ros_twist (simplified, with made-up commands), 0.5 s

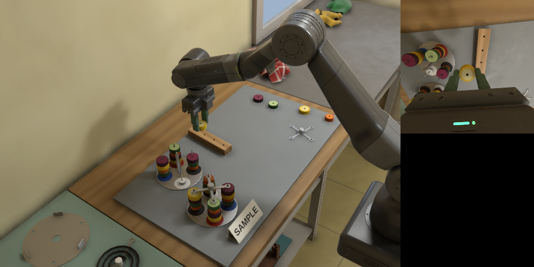R 698 27 135, 0 -1 -100, 0 -100 1, 38. Base. Camera -3 862 983, 50 -59 -63, -79 -60 -6

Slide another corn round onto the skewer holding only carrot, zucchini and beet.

twist: {linear: {x: -0.052, y: 0.160, z: -0.008}, angular: {x: 0.00, y: 0.00, z: 0.00}}
gripper: {position: 0.036}
cmd_vel: {linear: {x: 0.000, y: 0.000}, angular: {z: 0.000}}
